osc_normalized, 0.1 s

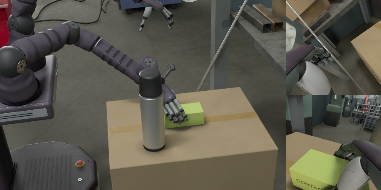R 693 -194 640, 48 -18 -86, -2 -98 20, 75, tips 15 -4 140, 20 86 141, 3 85 141, -13 85 136, -28 86 121. L 648 153 890, 0 0 -100, -100 0 0, 114, tips 15 24 137, 21 -109 141, 4 -109 140, -13 -110 136, -28 -111 118. Camera 397 -1625 1600, 8 86 -51, 99 -14 -7

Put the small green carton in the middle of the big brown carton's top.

[0.002, -0.001, -0.004, 0.000, 0.000, 0.000, -0.04, 0.000, 0.000, 0.000, 0.000, 0.000, 0.000, 0.000, 0.000, 0.000, 0.000, 0.000, 0.000, 0.000, 0.000, 0.000, 0.000, 0.000, 0.000, 0.000, 0.000, 0.000, -1.00, 0.000, 0.000, 0.000, 0.000, 0.000, 0.000, 0.000, 0.000, 0.000, 0.000, 0.000, 0.000, 0.000, 0.000, 0.000]
